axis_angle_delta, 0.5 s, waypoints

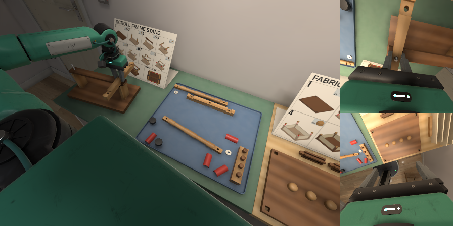R 461 -321 387, 0 0 -100, 0 -100 0, 110. L 439 594 155, 0 0 -100, -30 95 0, 24. Base. Head 37 53. Camera 111 43 652, 48 36 -80, 60 -80 0

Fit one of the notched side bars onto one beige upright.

right position: 0.1 0.2 0.0; rotation: -0.87 -0.49 -0.08 0.1
left position: 0.2 0.2 0.2; rotation: -0.31 0.95 -0.05 0.6; gripper: 0.0
base: 0.0 0.0 0.0
head: -0.1 0.0
